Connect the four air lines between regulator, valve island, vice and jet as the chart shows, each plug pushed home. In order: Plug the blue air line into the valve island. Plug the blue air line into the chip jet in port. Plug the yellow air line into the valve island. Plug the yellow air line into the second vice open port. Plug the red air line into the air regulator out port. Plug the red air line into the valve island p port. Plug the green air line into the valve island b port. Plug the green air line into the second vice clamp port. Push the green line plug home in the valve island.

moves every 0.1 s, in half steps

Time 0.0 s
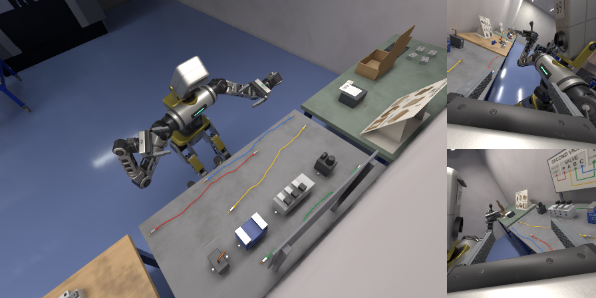C554 R415681398599507516514523404110e354749387 L506698472419507442442479579110e523748542

hold
R500496500 L500496500
R500486500e500486500 L500486500e500486500
R500472500e502472502 L500472500e498472500
R500460500e502460500 L500460500e498460500
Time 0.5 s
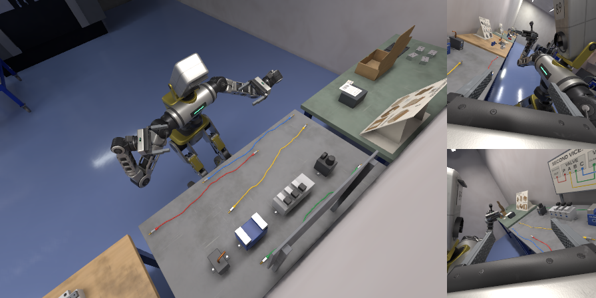C554 R415676398599507516514523404110e354745387 L506693472419507442442479579110e523745542

R500452500e498452498 L500452500e502454500
R500446500e495446495 L500448500e506450499
R500450500e495450495 L500450500e504452499
R500458500e498458500 L500456500e502458500
R500462500e500462500 L500460500e500460500
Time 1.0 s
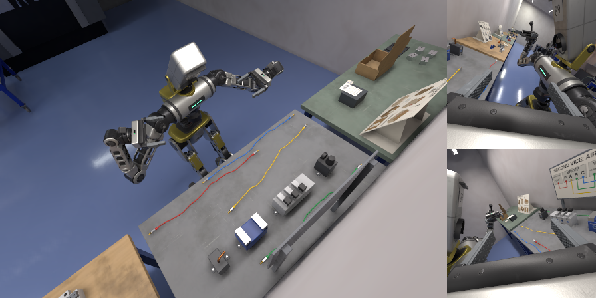C554 R415663398599507516514523404110e353732386 L506680472418507443442479579110e524732542

R500464500e502466502 L500464500e498464502
R500462500e502462500 L500462500e498462500
R500460500e502460500 L500460500e500460500
R500460500e500460500 L500460500e500460500
R500462500e500462500 L500462500e500460500
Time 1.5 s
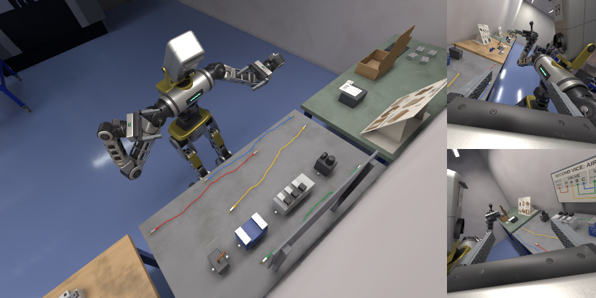C554 R415652398599507516514523404110e353721386 L506669472418507442442479579110e524721542

R500464500e502464502 L500464500e498464500
R500472500e507474507 L500474500e493468503
Re507488507 L500488500e493482503
R500498500
hold
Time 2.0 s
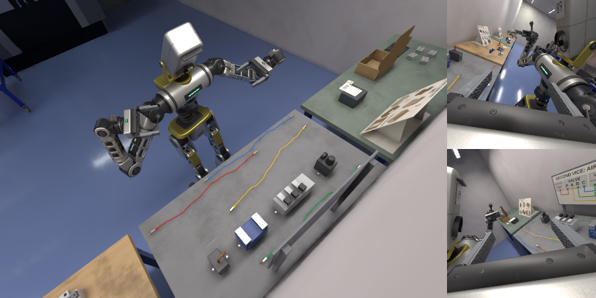C554 R415647398599507516514523404110e354715387 L506664472419507442442479579110e523714542

hold
hold
R504500490502502500495 L505506495502498498495
R508504477504506501490 L510514488507494497490
R513510460508510501500 L516526476511488496500
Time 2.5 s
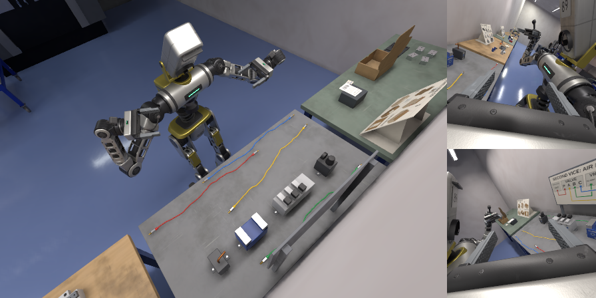C554 R416648394599507513511525404100e354716387 L507667470421510440439478576100e523714543

R517516446510512502496 L524538467515482494496
R521522433512516504500 L531548461519478493500
R527526423513520506495 L536552455523476494495
R529532422515520507500 L538554456523476494500
R529536424515520509495 L539554460524474492495
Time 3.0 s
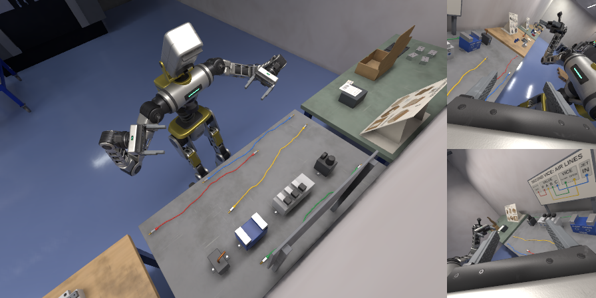C554 R423655375599511498494537407086e353718390 L516680458436528429424468556086e524711546

R530540428514518511500 L541554462524472492500
R532544432514518511496 L542552464521472493496
R533548437512518512500 L544550467521472495500
R535550439512518514495 L543548471521472493495
R536554443512516514500 L543546473521472493500
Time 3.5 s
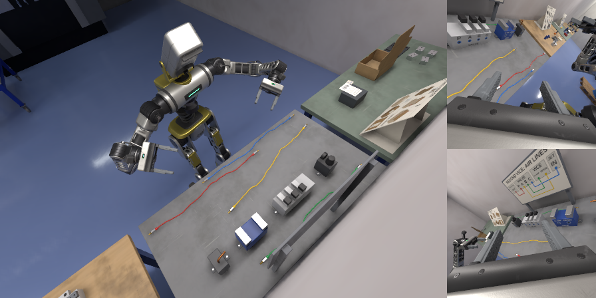C554 R433668357596524485475547415077e350716391 L528695449458547423410465527077e525706548

R535554449512516516495 L545546475521472495495
R534556453511516518500 L546544479519472495500
R536558457509516518496 L546540481519470493496
R537558462509514518500 L543540483519470493500
R536558463509512520495 L543538485517470495495
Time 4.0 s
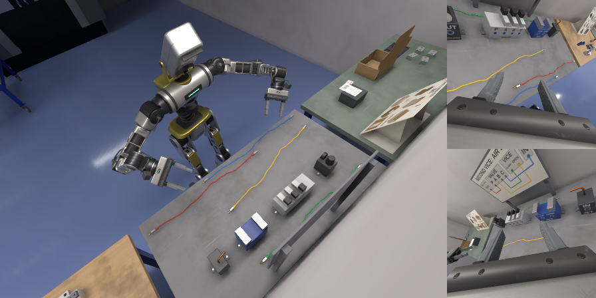C554 R443685345588541475456549425063e347709387 L541707443482563425406467495063e528703546

R536558469507512521500 L544534489517470495500
R537556474505512521495 L544532491517470495495
R536554478505512521500e500430465 L541530495517468495500
R534554481502512523496e508434465 L541528497515468492496
R531554483502512523500e528468466 L541524499513468492500
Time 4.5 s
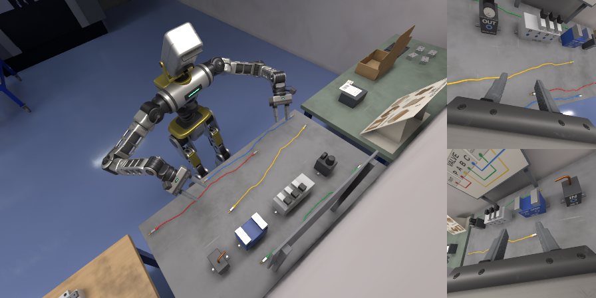C554 R452701338574560469438540432054e347693379 L553715441508575434411476462054e530702542

R531550485500512522495e550510470 L539522498513468494495
R530546489498510524500 L538518500513468492500
R530544493498508524496 L538516504513468492496
R529542497496508524500 L535514508512468492500
R529538499494508523495 L535510508510468491495
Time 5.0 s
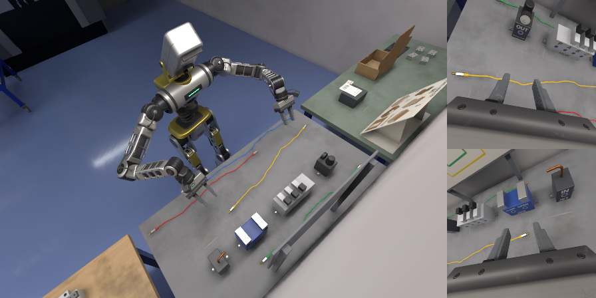C554 R461713336555574461425523438040e364700372 L563720442531580449426488434040e532703536

R528532501492510525500 L531508509510468491500
R526528500490508525500 L529504511510468489500
R522522502490506521500 L525502510508472491500
R518518503491506517500 L521500510505476493500
R512512502494506511500 L515500509505482493500
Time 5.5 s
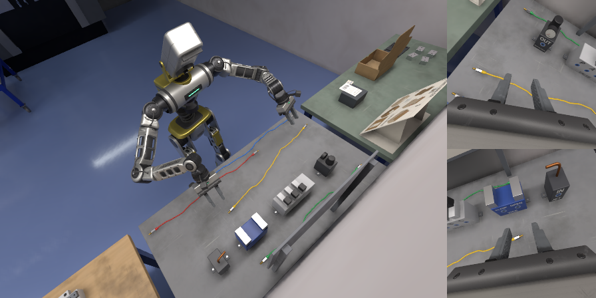C554 R467720336537579452418503442040e380704369 L570721445549580466445498416040e533704530

R508506501497502508500 L510500504505490495500
R504502501 L504498501502496498500
L500500500500498500500
hold
L500500500
B500500499
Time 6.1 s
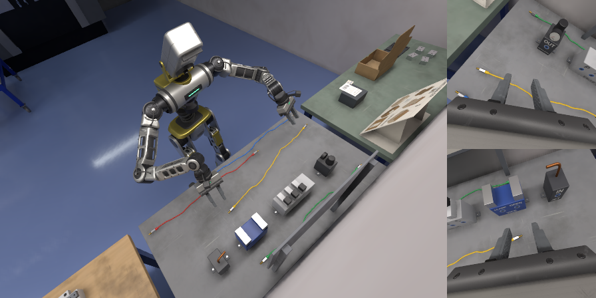C554 R468720336535580451418500443040e382704369 L571721445551580469448500415040e533704528

B504500489
B510500472
R498502498500502500500 L499502496 B515499457
B517499454
B514500462
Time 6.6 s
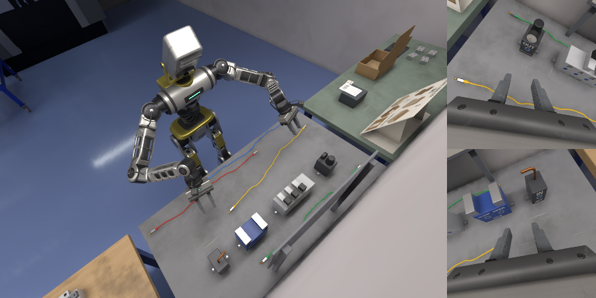C554 R454721327529580447412500453040e373704370 L569721424548580463439500421040e541704511

B507500480
R502498502 L501498504
R502498502
hold
hold
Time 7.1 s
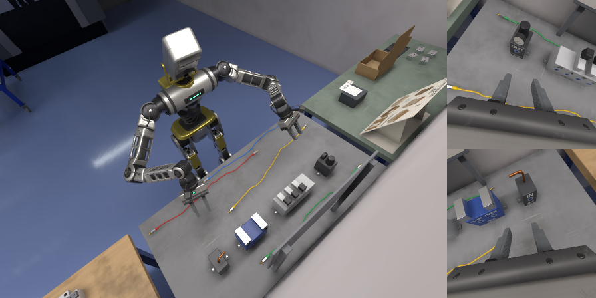C554 R450720325527580446410500456040e371704370 L568720418546580462436500423040e543704506

hold
hold
R499502506500502500496 L503502507500496500496
R498506512500506500500 L505506517500492500500
R496512524502510500500 L509512532500484502500
